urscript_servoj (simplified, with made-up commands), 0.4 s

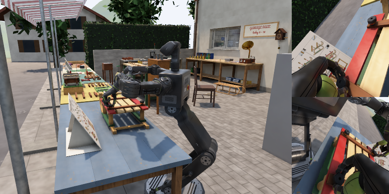R joints 95 30 -89 92 128 -78 -67, 411 -40 178, 1 0 -100, -59 81 -1, 24, tips 15 27 124, 24 66 125, 5 67 125, -10 40 62, -21 40 56. L joints 126 79 -118 135 66 -77 71, 399 306 179, 0 -1 -100, -98 -21 1, 24, tips 16 -28 124, 25 -65 125, 7 -67 125, -10 -40 62, -21 -39 56. Torso joints 409. Base. Camera -390 1444 592, 40 -88 -25, -91 -41 0
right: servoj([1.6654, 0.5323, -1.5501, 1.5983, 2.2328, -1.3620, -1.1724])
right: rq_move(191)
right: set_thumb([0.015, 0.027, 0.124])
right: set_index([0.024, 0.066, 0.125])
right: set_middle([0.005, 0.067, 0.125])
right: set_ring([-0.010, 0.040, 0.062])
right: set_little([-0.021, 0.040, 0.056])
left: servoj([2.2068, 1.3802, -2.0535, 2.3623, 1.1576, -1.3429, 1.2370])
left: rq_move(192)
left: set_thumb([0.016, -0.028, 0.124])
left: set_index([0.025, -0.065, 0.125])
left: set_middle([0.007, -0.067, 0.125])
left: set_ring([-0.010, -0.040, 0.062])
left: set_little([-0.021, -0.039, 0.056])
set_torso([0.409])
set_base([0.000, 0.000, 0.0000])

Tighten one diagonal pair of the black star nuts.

right: servoj([1.8348, 0.7160, -1.7493, 1.9492, 1.9060, -0.8623, -0.2659])
right: rq_move(231)
right: set_thumb([0.018, 0.055, 0.114])
right: set_index([0.022, 0.049, 0.119])
right: set_middle([0.005, 0.053, 0.120])
right: set_ring([-0.010, 0.041, 0.058])
right: set_little([-0.021, 0.041, 0.053])
left: servoj([2.1765, 1.5181, -2.0298, 2.2130, 1.5073, -1.0416, 0.3178])
left: rq_move(231)
left: set_thumb([0.019, -0.061, 0.109])
left: set_index([0.021, -0.046, 0.118])
left: set_middle([0.006, -0.049, 0.117])
left: set_ring([-0.010, -0.040, 0.058])
left: set_little([-0.021, -0.040, 0.053])
set_torso([0.412])
set_base([0.000, 0.000, -0.0002])
